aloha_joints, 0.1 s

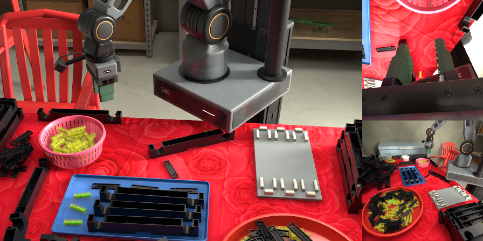R joints 8 10 126 0 44 13, 409 -49 189, 0 0 -100, -36 -93 0, 35. Torso joints 478. Base. Camera 1058 826 866, -60 -55 -58, -68 73 0
[0.140, 0.180, 2.192, -0.002, 0.768, 0.226, 0.37, 0.478, 0.000, 0.000, 0.000]

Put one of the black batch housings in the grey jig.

[-0.001, 0.235, 2.166, 0.006, 0.732, 0.466, 0.37, 0.478, 0.000, 0.000, 0.000]
